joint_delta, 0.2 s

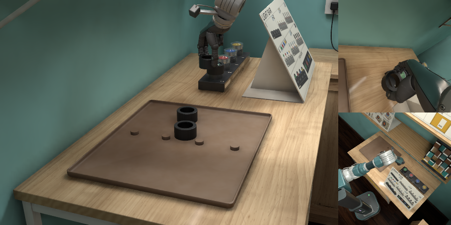R joints 29 130 -85 115 65 -54 133, 94 -641 126, 0 -1 -100, -53 -85 1, 51, tips 15 13 124, 24 80 126, 6 78 125, -10 43 56, -22 41 51. Torso joints 777. Base. Camera 1167 64 494, -71 -58 -39, -62 78 -3

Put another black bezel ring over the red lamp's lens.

R509520433464533541493485t501522496i499488499m501489498r500500500l501499501 B500500500
